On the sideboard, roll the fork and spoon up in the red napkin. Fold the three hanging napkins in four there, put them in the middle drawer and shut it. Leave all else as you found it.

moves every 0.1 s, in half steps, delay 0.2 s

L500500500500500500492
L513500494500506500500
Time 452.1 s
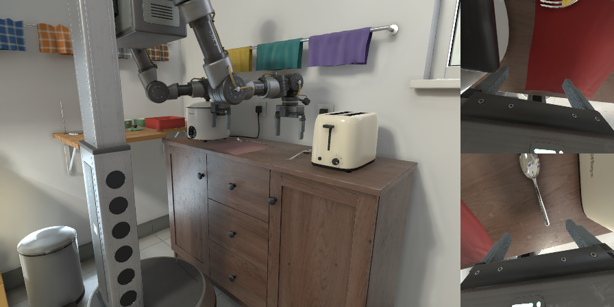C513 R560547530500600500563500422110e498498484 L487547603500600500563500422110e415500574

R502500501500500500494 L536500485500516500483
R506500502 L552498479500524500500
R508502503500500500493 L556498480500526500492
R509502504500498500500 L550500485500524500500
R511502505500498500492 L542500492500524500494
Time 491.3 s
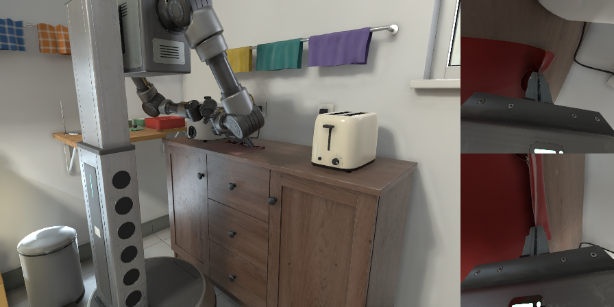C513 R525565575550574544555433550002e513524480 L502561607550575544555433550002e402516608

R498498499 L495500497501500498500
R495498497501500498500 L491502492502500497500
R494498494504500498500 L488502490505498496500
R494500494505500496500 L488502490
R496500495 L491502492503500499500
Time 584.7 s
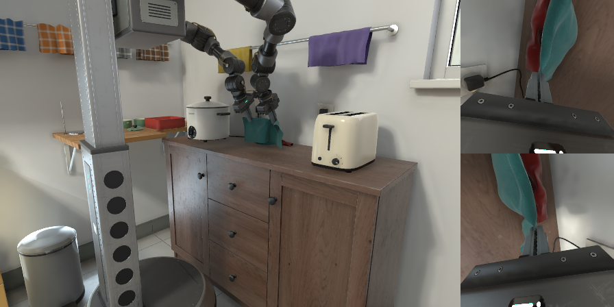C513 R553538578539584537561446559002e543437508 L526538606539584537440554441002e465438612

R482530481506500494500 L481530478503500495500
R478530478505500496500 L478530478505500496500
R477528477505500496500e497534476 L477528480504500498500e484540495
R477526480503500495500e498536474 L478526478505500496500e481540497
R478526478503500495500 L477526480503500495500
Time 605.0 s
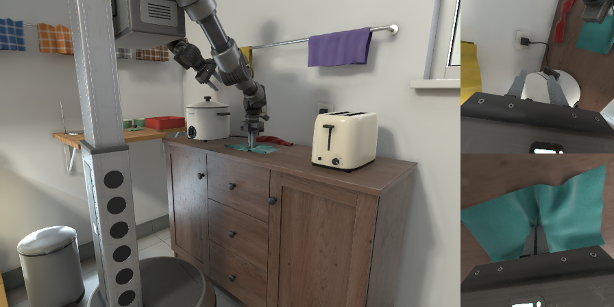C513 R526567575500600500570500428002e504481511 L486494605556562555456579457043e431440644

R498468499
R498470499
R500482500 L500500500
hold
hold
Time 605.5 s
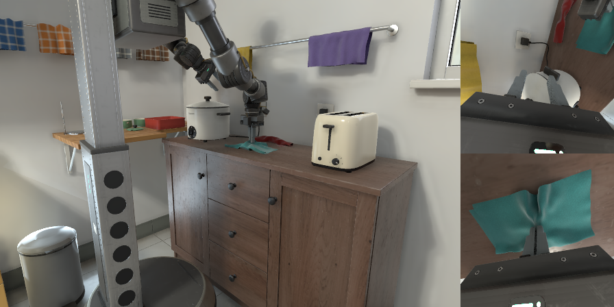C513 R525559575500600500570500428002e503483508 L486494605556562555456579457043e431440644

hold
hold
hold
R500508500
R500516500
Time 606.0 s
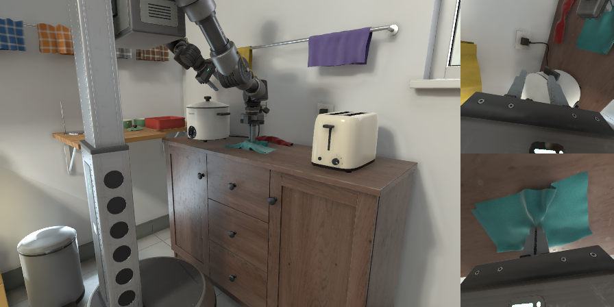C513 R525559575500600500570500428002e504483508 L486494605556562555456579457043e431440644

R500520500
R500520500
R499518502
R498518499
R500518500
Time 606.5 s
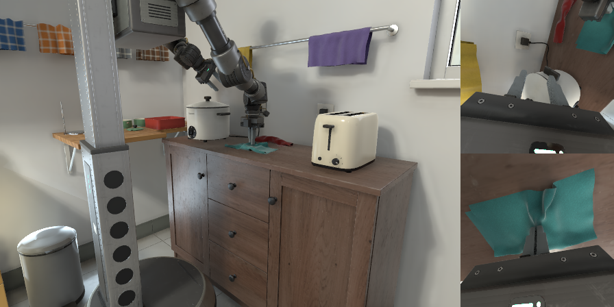C513 R526563575500600500570500428002e504482509 L486494605556562555456579457043e431440644

R500518500
hold
R500504500
hold
hold
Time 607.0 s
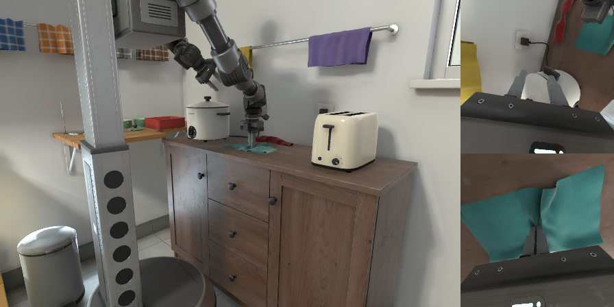C513 R525567575500600500570500428002e504481511 L486494605556562555456579457043e431440644

R500498500
R500500500
R500504500
R500506500
R500504500500500500510
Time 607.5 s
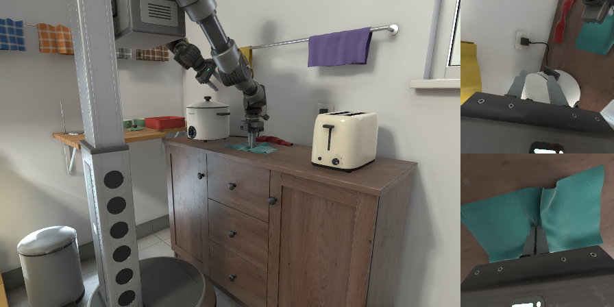C513 R525568575500600500570500428002e504481511 L486494605556562555456579457043e431440644

R500502500500500500507
hold
hold
R498500499500500500508
hold
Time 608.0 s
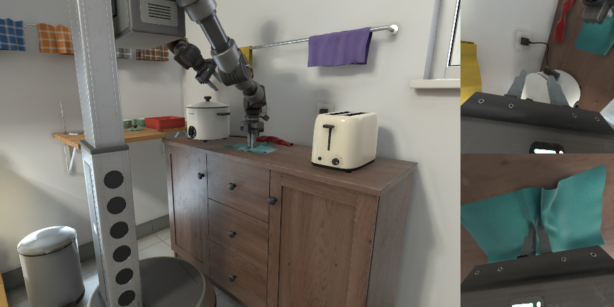C513 R525568575500600500570500428008e504481511 L486494605556562555456579457043e431440644

R501502498
R501504498
R500504500500500500509
R500506500
R501506498500500500508
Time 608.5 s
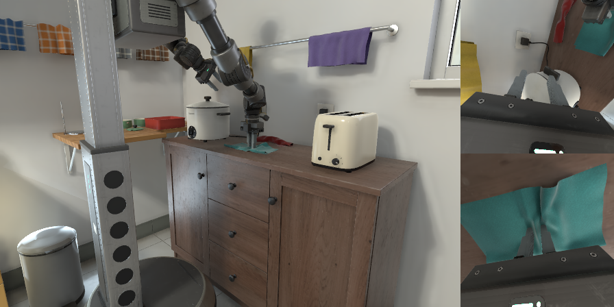C513 R525568575500600500570500428022e504481511 L486494605556562555456579457043e431440644

R501504498
R501504498499500502511
hold
R499506497
hold
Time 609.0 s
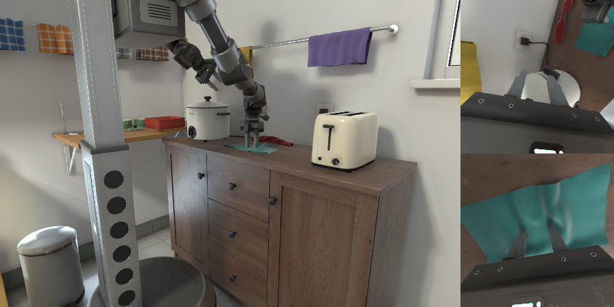C513 R526568575499600500570500428042e504481512 L486494605556562555456579457043e431440644

hold
R499486497500500500500
R498470496500500500504
R497466493
R494470491500500500515
R491476489
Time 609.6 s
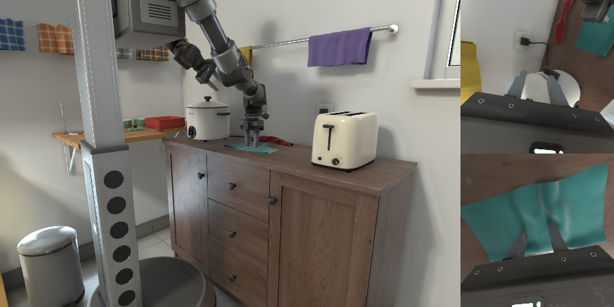C513 R525565575500600500570500428043e504482510 L486494605556562555455579457043e431440644

R489482491500500500511
R486488486
R483490482500500500511
R478494476
R477494477
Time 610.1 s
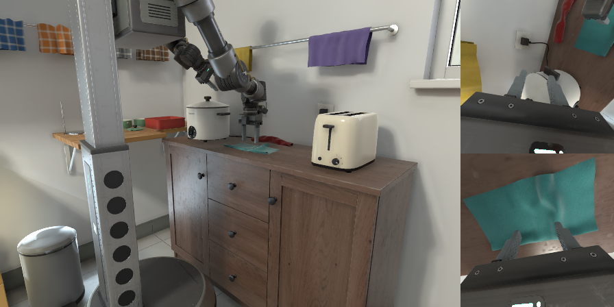C513 R523559572500600500570500428069e501487505 L486494605556562555456579457043e431440644

R483496486
R493500496
hold
hold
R498508499500500500497
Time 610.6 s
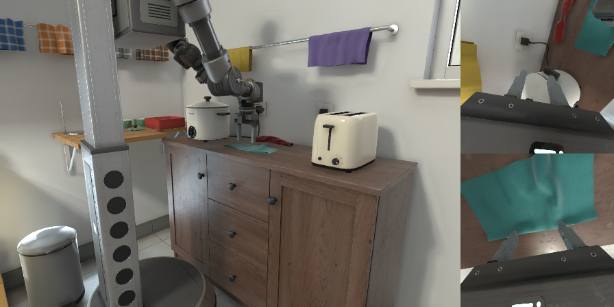C513 R518558568500600500570500428080e496491501 L486494605556562555456579457043e431440644

R497516498500500500495
R495520497
R497520498
R497520498
R498520499500500500495
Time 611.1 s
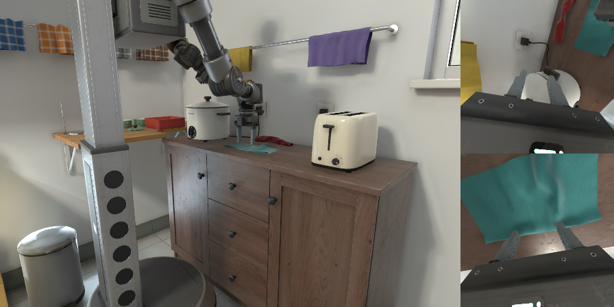C513 R518561568500600500570500428075e497491500 L486494605556562555456579457043e431440644

R497520498
R498518499
R498512499
hold
hold
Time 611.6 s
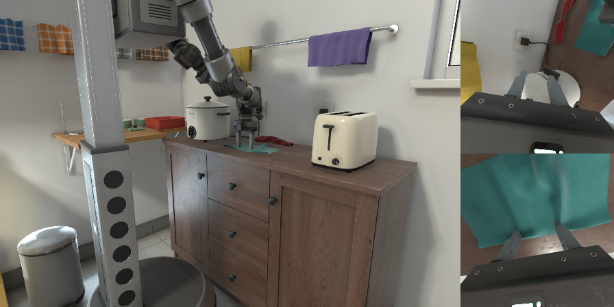C513 R517566567500600500570500428070e498491500 L486494605556562555456579457043e431440644

hold
hold
hold
R498500499
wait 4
R500502500
R500504500
R500504500
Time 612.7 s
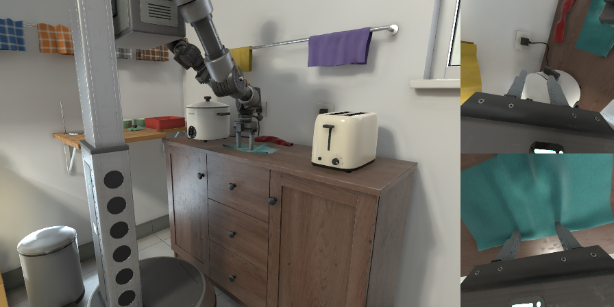C513 R517567567500600500570500428070e498491500 L486494605556562555456579457043e431440644

R500504500
R500504500
R500504500500500500494
R500504500
hold
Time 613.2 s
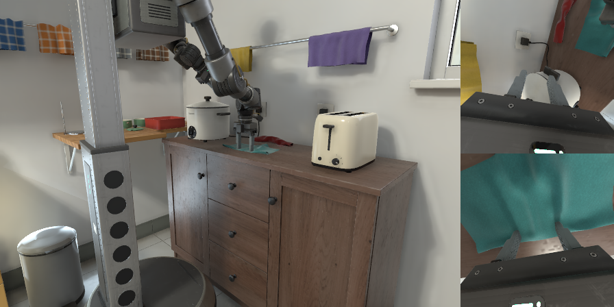C513 R517568567500600500570500428070e498491500 L486494605556562555456579457043e431440644

R498506499
R498504499
hold
R500504500500500500492
hold
hold
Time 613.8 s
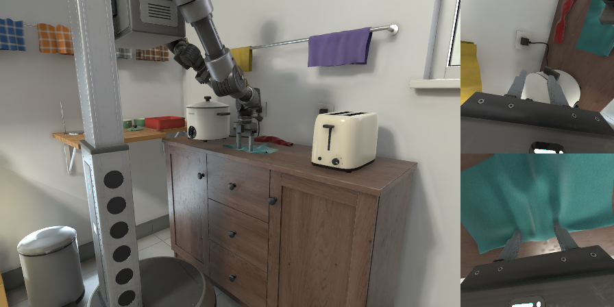C513 R517568567500600500570500428064e498491500 L486494605556562555456579457043e431440644

hold
R498506499500500500491
R498504499
hold
hold
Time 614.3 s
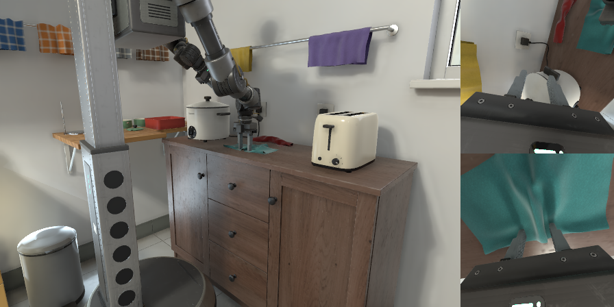C513 R517568567500600500570500429047e498491500 L486494605556562555456579457043e431440644

R499504497500500500492
hold
hold
R498506499
R498506499499500502492
hold
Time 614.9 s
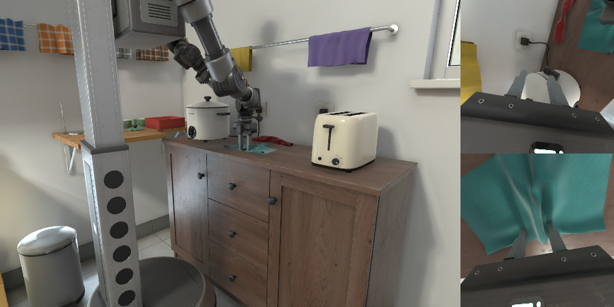C513 R517568567500600500570500429040e498491500 L486494605556562555456579457043e431440644

R501504498
hold
R499504497500502500492
hold
R498504499500500500500
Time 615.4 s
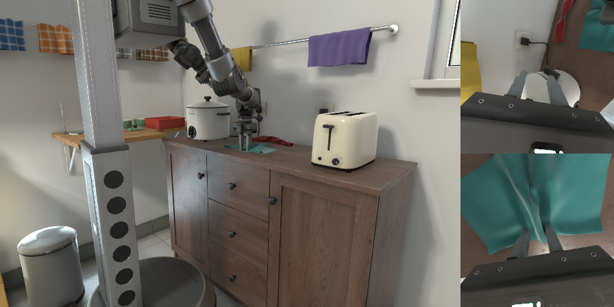C513 R517568567500600500570500429026e498491500 L486494605556562555456579457043e431440644

hold
R498506499500500500493
hold
hold
R499504497
hold
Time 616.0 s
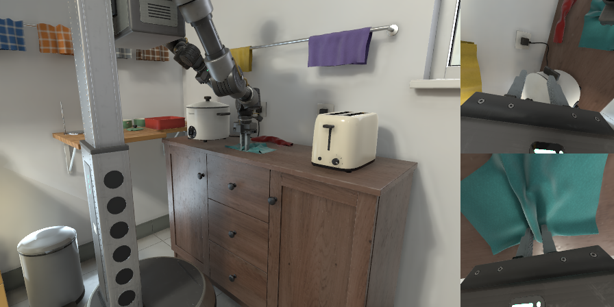C513 R517568567500600500570500428018e498491500 L486494605556562555456579457043e431440644

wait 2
R500496500
R501492498
R500490500
R500490500500500500509
R502492504
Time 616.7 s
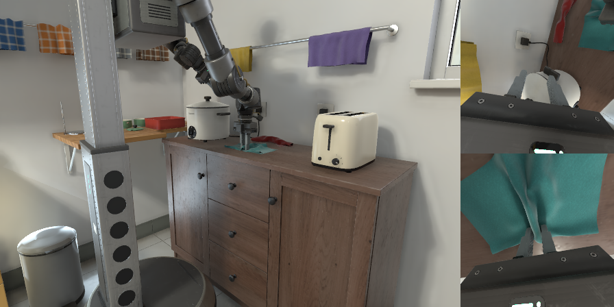C513 R517567567500600500570500428017e498491499 L486494605556562555456579457043e431440644

R507494507499500502519
R513494513
R518496517500500500500
R522500522
R524502525
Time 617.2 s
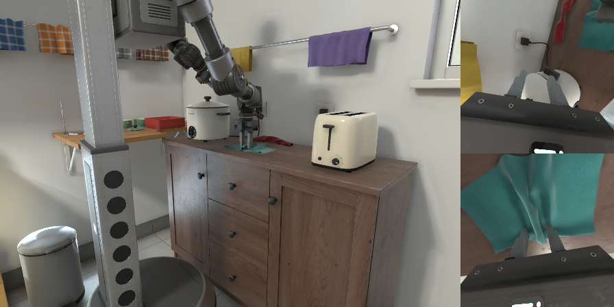C513 R518565569499600500570500428036e499490502 L486494605556562555456579457043e431440644

R521504523
R516504520500500500497
R509506511
R505506503
R500508500
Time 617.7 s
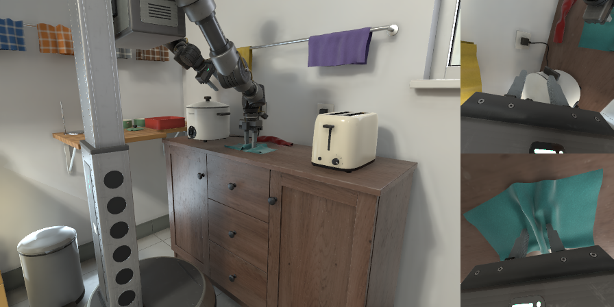C513 R524566575499600500570500428036e503483509 L486494605556562555456579457043e431440644

R500508500
hold
R500502500
R500500500501500498497
R500500500500500500509
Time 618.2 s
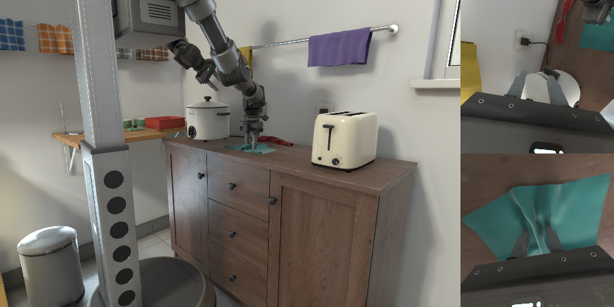C513 R524568575500600499570500428033e504481511 L486494605556562555456579457043e431440644

hold
R500500500500500500500
hold
hold
hold
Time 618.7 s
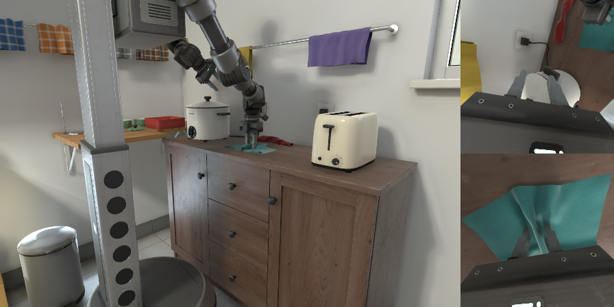C513 R524568575500600500570500428030e503481511 L486494605556562555456579457043e431440644

hold
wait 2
R500500500500500500490
R500500500500500500490
R500500500500500500490
R498500499500500500497
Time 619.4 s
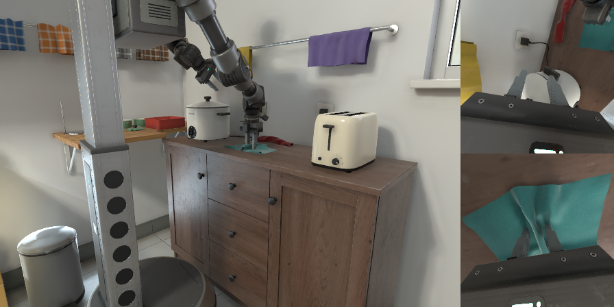C513 R524568575500600500570500428024e503482511 L486494605556562555456579457043e431440644

hold
hold
hold
R500500500500500500490
R500500500500500500490
R500500500500500500495
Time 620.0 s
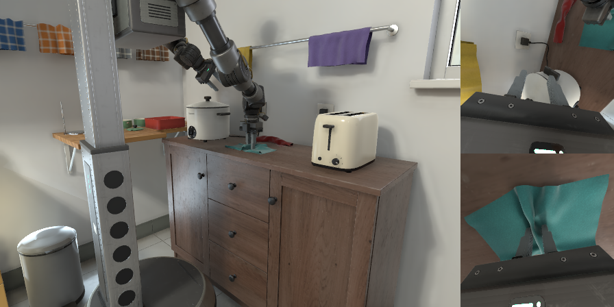C513 R524568575500600500570500428019e503482511 L486494605556562555456579457043e431440644

hold
hold
hold
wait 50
R500486500
R500472500
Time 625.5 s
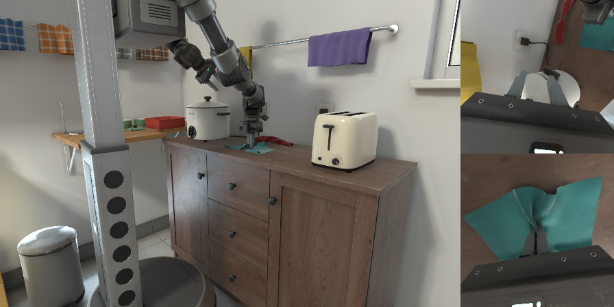C513 R524568575500600500570500428003e503482511 L486494605556562555456579457043e431440644

R501466498
R501466498
R501464498
R500464500500500500500
R500466500
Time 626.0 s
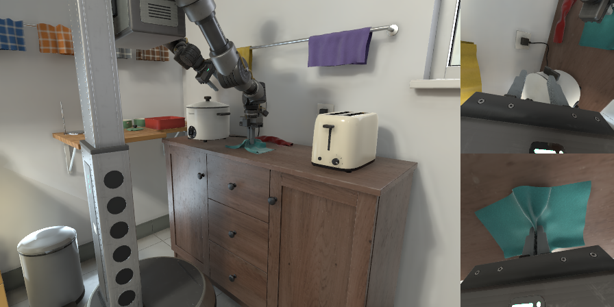C513 R524561575500600500570500428003e503484508 L486494605556562555456579457043e431440644

R500470500
R500482500
hold
R500498500
hold
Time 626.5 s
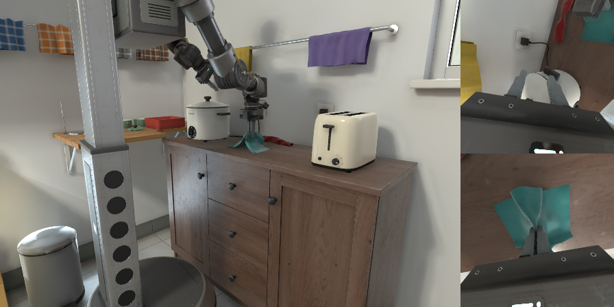C513 R525553575500600500570500428003e501485508 L486494605556562555456579457043e431440644

hold
hold
Re511494502
R499500502e523482508
Re533474512
Re536470511
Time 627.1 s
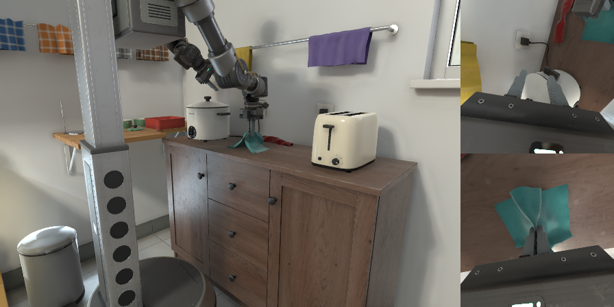C513 R525553575500600500570500428003e501484508 L486494605556562555456579457043e431440644

Re536470511
Re534468513
Re533466515
Re529466514
Re526466515
